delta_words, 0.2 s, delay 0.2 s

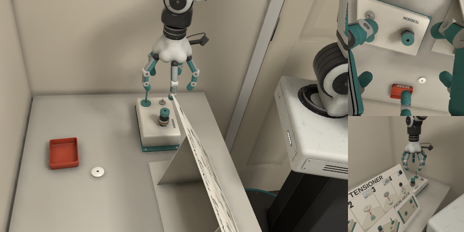R 52 551 770, 1 100 0, -45 0 -89, 112, tips 0 -68 147, 60 -20 147, 37 50 147, -37 50 147, -60 -20 147. Base. Camera 1550, 8 66 75, 99 -12 0

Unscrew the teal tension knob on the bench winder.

R right 1 down 39 near 1 cw 35 close 30t500513500i483506500m489486500r511486500l517506500
